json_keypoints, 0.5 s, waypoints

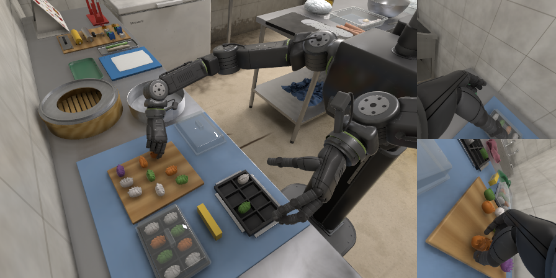R 603 -366 47, 36 -4 -93, 20 98 3, 22, tips 13 15 104, 13 63 105, 5 37 62, -8 34 56, -18 33 50. L 545 58 315, 65 -59 -48, -61 -78 14, 81, tips 13 10 103, 18 -89 104, 3 -90 105, -11 -90 102, -24 -88 86. Camera 772 182 671, -40 -57 -72, -82 57 0
{"right": {"points": [560.7, -360.6, 158.9, 599.3, -386.3, 46.3, 607.5, -345.0, 47.5], "thumb": [12.8, 15.3, 103.9], "index": [13.0, 63.5, 105.1], "middle": [5.3, 36.6, 62.2], "ring": [-8.0, 34.0, 55.8], "little": [-18.2, 33.3, 49.6]}, "left": {"points": [466.7, 129.2, 372.3, 514.4, 19.1, 322.1, 575.4, 97.8, 308.0], "thumb": [12.7, 10.3, 103.3], "index": [17.7, -89.0, 104.3], "middle": [3.3, -89.5, 105.3], "ring": [-10.5, -90.1, 102.1], "little": [-23.6, -87.9, 85.7]}}

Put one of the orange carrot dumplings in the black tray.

{"right": {"points": [560.9, -360.6, 159.0, 600.5, -381.1, 46.4, 606.6, -350.3, 47.4], "thumb": [12.8, 22.3, 104.0], "index": [13.0, 56.3, 105.2], "middle": [5.3, 36.6, 63.0], "ring": [-9.0, 34.0, 55.8], "little": [-18.1, 32.3, 49.6]}, "left": {"points": [466.8, 129.3, 372.1, 514.6, 19.1, 322.1, 575.5, 97.9, 308.0]}}
